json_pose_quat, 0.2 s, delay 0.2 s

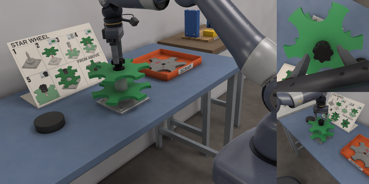R 661 122 197, 0 0 -100, -74 67 0, 72. Base. Camera -202 621 519, 75 -50 -43, -59 -80 -9
{"arm": {"position": [0.661, 0.122, 0.197], "rotation": [0.002, 0.404, -0.915, 0.000], "gripper": 0.072}, "base": [0.000, 0.000, 0.000]}

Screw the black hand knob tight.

{"arm": {"position": [0.624, 0.114, 0.238], "rotation": [0.002, 0.502, -0.865, 0.000]}}
